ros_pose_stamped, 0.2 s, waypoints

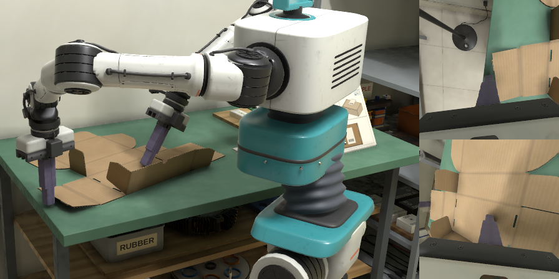R 486 -39 17, 17 48 -86, -13 -85 -51, 0. L 525 297 21, 0 0 -100, -19 -98 0, 0. Base. Camera -510 1312 707, 48 -81 -35, -85 -52 4
right_pose: {position: {x: 0.4859, y: -0.0386, z: 0.0166}, orientation: {x: -0.960, y: 0.085, z: -0.068, w: 0.258}}
right_gripper: {position: 0.0000}
left_pose: {position: {x: 0.5248, y: 0.2972, z: 0.0211}, orientation: {x: 0.995, y: -0.095, z: 0.002, w: 0.002}}
left_gripper: {position: 0.0000}
base: {forward: 0.0000, left: 0.0000, turn_left: 0.000}

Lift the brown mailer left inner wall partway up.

right_pose: {position: {x: 0.4839, y: -0.0390, z: 0.0076}, orientation: {x: -0.961, y: 0.086, z: -0.064, w: 0.254}}
right_gripper: {position: 0.0002}
left_pose: {position: {x: 0.5243, y: 0.2923, z: 0.0118}, orientation: {x: 0.996, y: -0.095, z: 0.003, w: 0.001}}
base: {forward: -0.0001, left: 0.0001, turn_left: 0.000}
